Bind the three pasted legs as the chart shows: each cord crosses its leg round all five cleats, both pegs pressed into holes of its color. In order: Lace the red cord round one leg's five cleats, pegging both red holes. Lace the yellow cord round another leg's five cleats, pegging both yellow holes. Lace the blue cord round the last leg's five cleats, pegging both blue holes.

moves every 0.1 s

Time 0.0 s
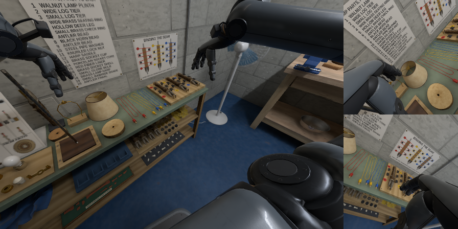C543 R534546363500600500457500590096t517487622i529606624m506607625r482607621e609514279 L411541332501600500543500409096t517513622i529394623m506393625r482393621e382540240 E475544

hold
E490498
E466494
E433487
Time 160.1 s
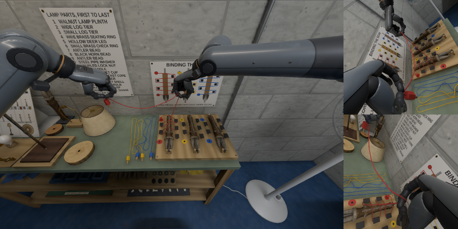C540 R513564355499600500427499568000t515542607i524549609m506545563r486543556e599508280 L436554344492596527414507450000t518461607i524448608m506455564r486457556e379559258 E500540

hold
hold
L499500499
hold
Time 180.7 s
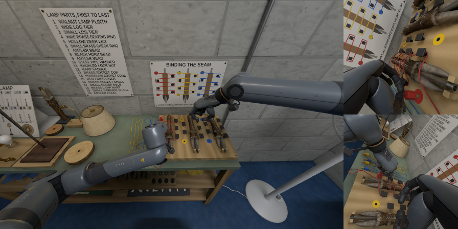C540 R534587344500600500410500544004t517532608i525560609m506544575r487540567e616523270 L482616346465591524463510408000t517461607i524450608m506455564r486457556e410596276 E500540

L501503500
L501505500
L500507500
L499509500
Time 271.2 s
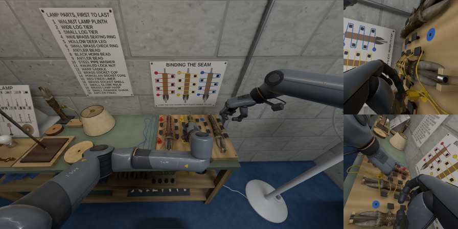C540 R569587345500600500410500544004t518532607i525560609m506544575r487540567e622523255 L518613346449576540453514413000t516460608i524450609m506455563r486457556e441588295 E500540

Re499497500 L499501502
L499501502
L499502502
L499502502
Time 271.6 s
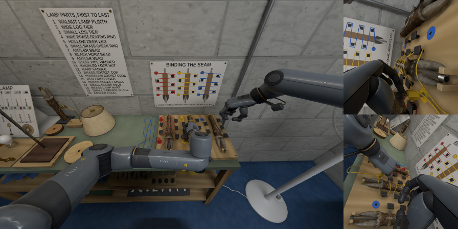C540 R569587345500600500410500544004t518532607i525560609m506544575r487540567e622523255 L518614347449576540453514413000t516460608i524450609m506455563r486457556e441587295 E500540

L499503501
L499503501
L500503501
L500502500499500499500
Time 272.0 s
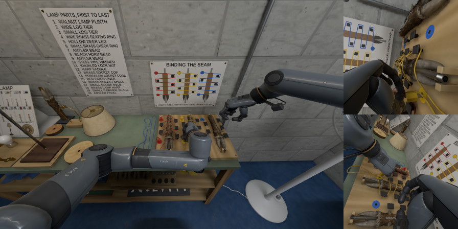C540 R569587345500600500410500544004t518532607i525560609m506544575r487540567e622523255 L517615348449576540453514413000t516460608i524450609m506455563r486457556e441587295 E500540

L499502500497500496500
L498501501494500493500
L498501501492500490500
L498501501491500489500
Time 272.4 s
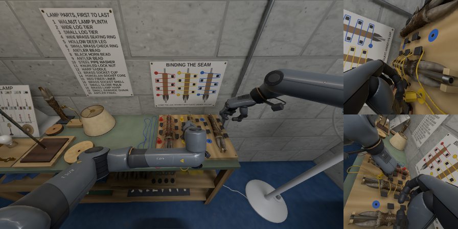C540 R569587345500600500410500544004t518532607i525560609m506544575r487540567e622523255 L517616348459585532455512412000t516460607i524451609m506455563r486457556e438589294 E500540

L498501501492500490500
L498501501495500493500
L499501501
L500500500499500499500
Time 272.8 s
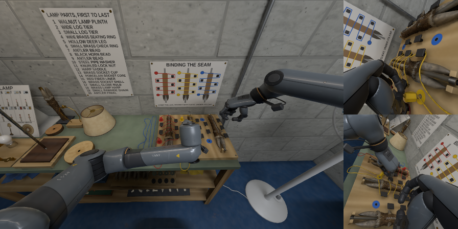C540 R569587345500600500410500544004t518532607i525560609m506544575r487540567e622523255 L517616348467590527456510411000t516460607i524451609m506455563r486457556e435591292 E500540

hold
L500501500
hold
hold
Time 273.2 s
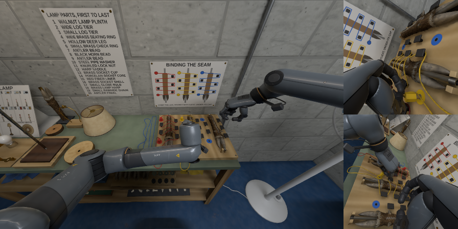C540 R569587345500600500410500544004t518532607i525560609m506544575r487540567e622523255 L517616348467591526456510411000t516460607i524451609m506455563r486457556e435591292 E500540

hold
hold
hold
hold
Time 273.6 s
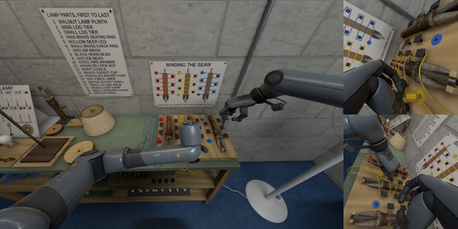C540 R569587345500600500410500544004t518532607i525560609m506544575r487540567e622523255 L517616348467591526456510411000t516460607i524451609m506455563r486457556e435591292 E500540

hold
hold
hold
hold
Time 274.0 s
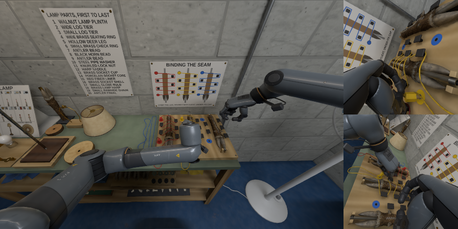C540 R569587345500600500410500544004t518532607i525560609m506544575r487540567e622523255 L517616348467591526456510411000t516460607i524451609m506455563r486457556e435591292 E500540

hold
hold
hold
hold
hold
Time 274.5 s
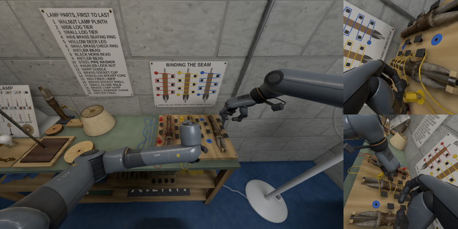C540 R569587345500600500410500544004t518532607i525560609m506544575r487540567e622523255 L517616348467591526456510411000t516460607i524451609m506455563r486457556e435591292 E500540

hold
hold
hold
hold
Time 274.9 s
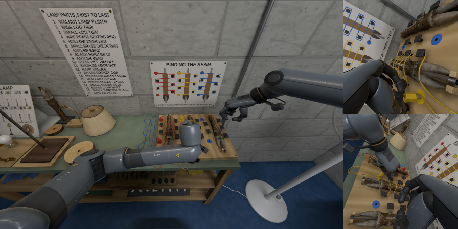C540 R569587345500600500410500544004t518532607i525560609m506544575r487540567e622523255 L517616348467591526456510411000t516460607i524451609m506455563r486457556e435591292 E500540

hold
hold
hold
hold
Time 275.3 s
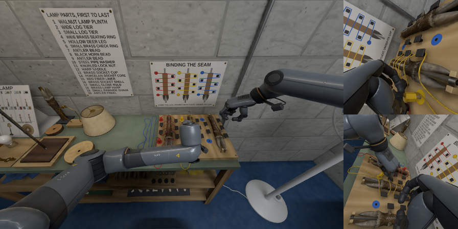C540 R569587345500600500410500544004t518532607i525560609m506544575r487540567e622523255 L517616348467591526456510411000t516460607i524450609m506455563r486457556e435591292 E500540

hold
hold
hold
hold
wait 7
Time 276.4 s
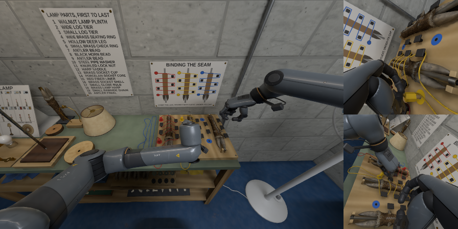C540 R569587345500600500410500544004t518532607i525560609m506544575r487540567e622523255 L517616348467591526456510411000t516460607i524450609m506455563r486457556e435591292 E500540

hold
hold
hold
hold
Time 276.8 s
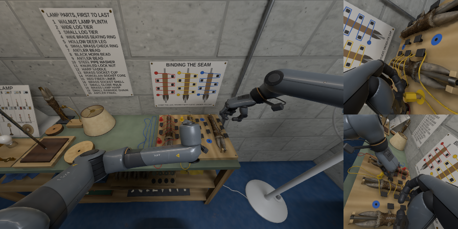C540 R569587345500600500410500544004t518532607i525560609m506544575r487540567e622523255 L517616348467591526456510411000t516460607i524450609m506455563r486457556e435591292 E500540

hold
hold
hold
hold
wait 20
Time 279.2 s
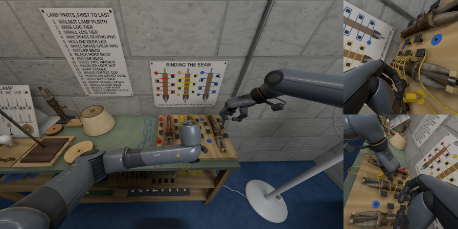C540 R569587345500600500410500544004t518532607i525560609m506544575r487540567e622523255 L517616348467591526456510411000t516460607i524450609m506455563r486457556e435591292 E500540

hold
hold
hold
L500497500
L500492500
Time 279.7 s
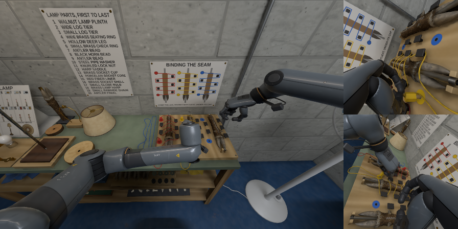C540 R569587345500600500410500544004t518532607i525560609m506544575r487540567e622523255 L517615348467591526456509411000t516460607i524450609m506455563r486457556e435591292 E500540

L500487499
L500483499
L500481499
L500480498e502491506
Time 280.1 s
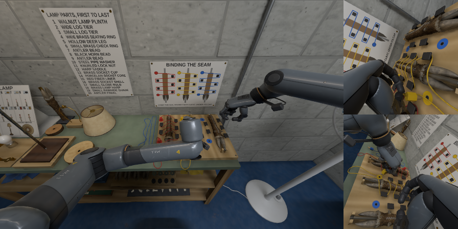C540 R569587345500600500410500544004t518532607i525560609m506544575r487540567e622523255 L517609348467591526456510411000t516460607i524450609m506455563r486457556e436589293 E500540

L501478498
L502479499
L508489498
L513498497
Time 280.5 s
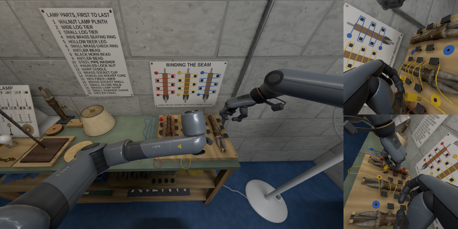C540 R569587345500600500410500544004t518532607i525560609m506544575r487540567e622523255 L518601347467591526456510411000t516460607i524450609m506455563r486457556e438586296 E500540

L511507496
L506511497
L502510498
L500507499
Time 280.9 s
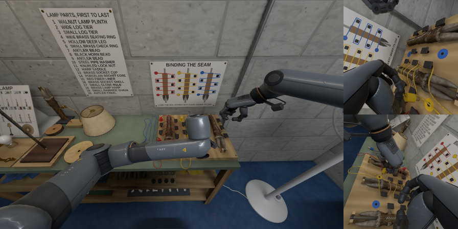C540 R569587345500600500410500544004t518532607i525560609m506544575r487540567e622523255 L522604346467591526456509411000t516460607i524450609m506455563r486457556e441587295 E500540

L500504499
hold
hold
hold
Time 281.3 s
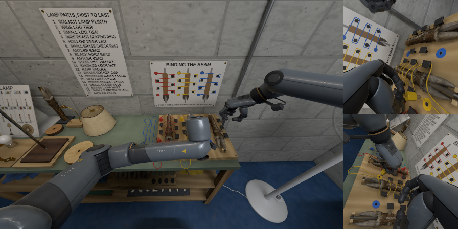C540 R569587345500600500410500544004t518532607i525560609m506544575r487540567e622523255 L522606345467591526456509411000t516460607i524450609m506455563r486457556e441588295 E500540

hold
hold
hold
hold
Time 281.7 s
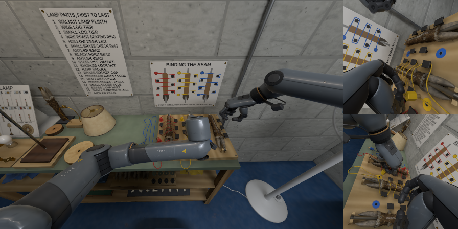C540 R569587345500600500410500544004t518532607i525560609m506544575r487540567e622523255 L522606345467591526456509411000t516460607i524450609m506455563r486457556e441588295 E500540

hold
hold
L499502500
L498505500
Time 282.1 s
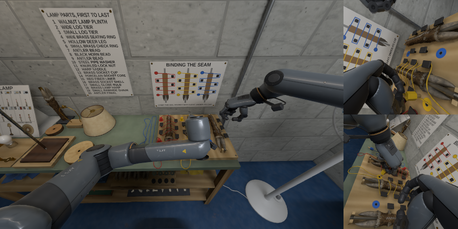C540 R569587345500600500410500544004t518532607i525560609m506544575r487540567e622523255 L522606345467591526456509411000t516460607i524450609m506455563r486457556e440588295 E500540

L498507500
L497509500
L496510500
L495509500
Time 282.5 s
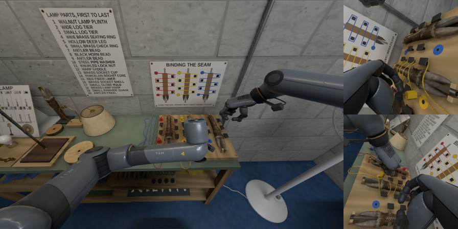C540 R569587345500600500410500544004t518532607i525560609m506544575r487540567e622523255 L521610345467591526456510411000t516460607i524450609m506455563r486457556e439589294 E500540

L495506500
L495504500
L495502499
L496502499
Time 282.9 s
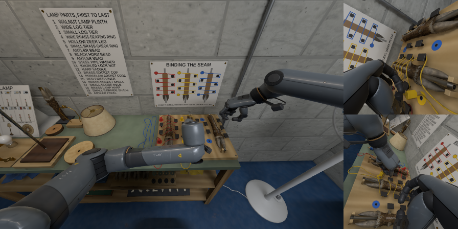C540 R569587345500600500410500544004t518532607i525560609m506544575r487540567e622523255 L518612345467591526456510411000t516460607i524450609m506455563r486457556e437590293 E500540

hold
hold
hold
hold
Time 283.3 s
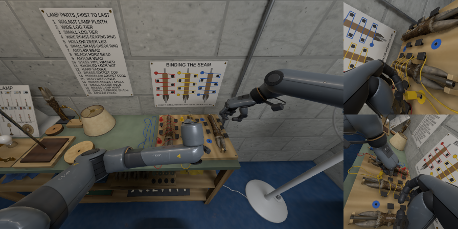C540 R569587345500600500410500544004t518532607i525560609m506544575r487540567e622523255 L518612345467591526456510411000t516460607i524450609m506455563r486457556e436590292 E500540

L500496500
L500492499500499500500
L502487499500496500500
L503484499500492500500e513493507
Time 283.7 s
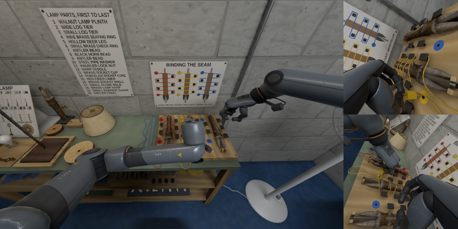C540 R569587345500600500410500544004t518532607i525560609m506544575r487540567e622523255 L518609345466591525458510410000t516460607i524450609m506455563r486457556e438590293 E500540

L503485500500488500500
L502486500500484500500
L503488500500483500500
L504490500500483500500e523490506
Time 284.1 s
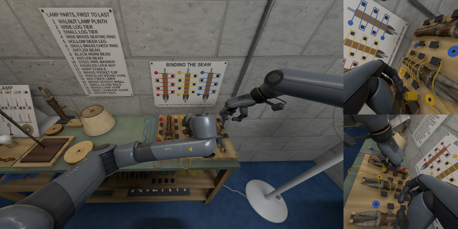C540 R569587345500600500410500544004t518532607i525560609m506544575r487540567e622523255 L519603345462591518475510404000t516460607i524450609m506455563r486457556e447587295 E500540

L504494499500485501500e518484509
L507498498500487501500e508456521
L505501499500487500500e502437526
L501504499500485500500e507451516
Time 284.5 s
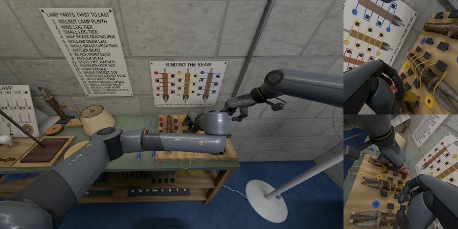C540 R569587345500600500410500544004t518532607i525560609m506544575r487540567e622523255 L522601344459590510497510401000t516460607i524450609m506455563r486457556e451570303 E500540

L500508499499487500500e510472507
L500510499499493500500e506486503
L499510499e500495501
L498509500e498495501
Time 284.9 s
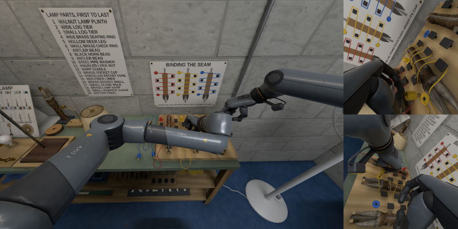C540 R569587345500600500410500544004t518532607i525560609m506544575r487540567e622523255 L522605343457590503512509401000t516460607i524450609m506455563r486457556e454563305 E500540

L499506500e498495501
hold
hold
hold
